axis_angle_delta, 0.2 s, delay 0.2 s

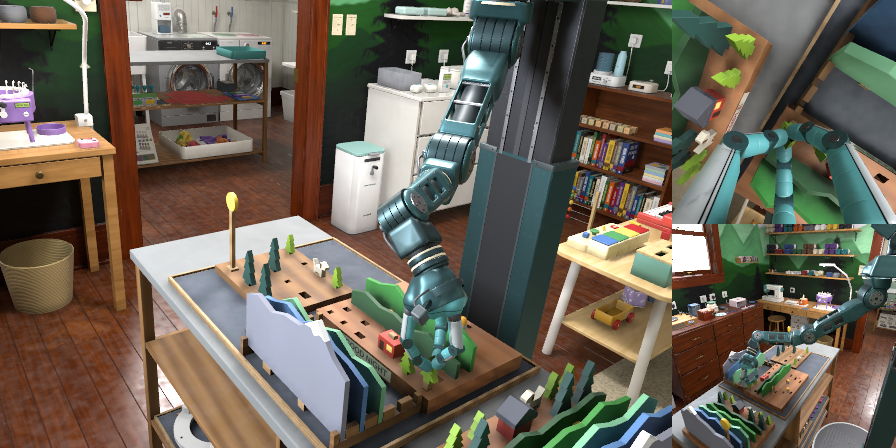R 549 369 97, -1 17 -99, 2 -99 -17, 3, tips 0 -4 147, 11 6 151, -11 6 151. Base. Camera 1149 875 645, -56 -74 -39, -81 58 6

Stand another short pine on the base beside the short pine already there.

position: 0.0 -0.1 -0.8; rotation: -0.51 0.04 -0.86 0.1; gripper: 1.0; thumb: 0.0 0.5 -0.3; index: -3.1 -1.2 -2.3; middle: 3.1 -1.1 -2.3
base: 0.0 0.0 0.0
